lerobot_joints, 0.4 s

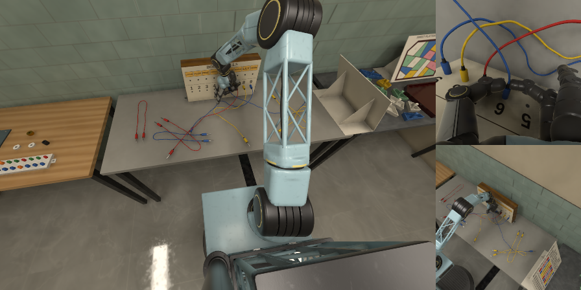R joints 9 45 20 90 -45 46 -65, 848 -13 74, 18 -27 -94, -17 94 -30, 4, tips 0 -17 156, 30 104 172, 0 10 158, -30 100 175. Torso joints 495. Base. Camera 7 193 781, 52 -8 -85, -14 -99 0
{"j1.pos": 8.7, "j2.pos": 45.1, "j3.pos": 20.1, "j4.pos": 89.6, "j5.pos": -44.8, "j6.pos": 46.4, "j7.pos": -65.1, "grip.pos": 3, "thumb_x.pos": 0.0, "thumb_y.pos": -16.8, "thumb_z.pos": 156.5, "index_x.pos": 30.3, "index_y.pos": 104.2, "index_z.pos": 172.0, "middle_x.pos": 0.0, "middle_y.pos": 10.5, "middle_z.pos": 158.4, "ring_x.pos": -30.3, "ring_y.pos": 99.9, "ring_z.pos": 174.6, "t1.pos": 494.5, "forward.pos": 0.0, "left.pos": 0.0, "turn_left.pos": 0.0}

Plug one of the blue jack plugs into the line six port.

{"j1.pos": 8.1, "j2.pos": 46.6, "j3.pos": 19.8, "j4.pos": 86.7, "j5.pos": -44.7, "j6.pos": 47.4, "j7.pos": -65.0, "grip.pos": 0, "thumb_x.pos": 0.0, "thumb_y.pos": -3.8, "thumb_z.pos": 149.0, "index_x.pos": 30.3, "index_y.pos": 98.2, "index_z.pos": 175.0, "middle_x.pos": 0.0, "middle_y.pos": -10.3, "middle_z.pos": 145.1, "ring_x.pos": -30.3, "ring_y.pos": 99.5, "ring_z.pos": 174.9, "t1.pos": 494.5, "forward.pos": -0.1, "left.pos": 0.0, "turn_left.pos": 0.0}
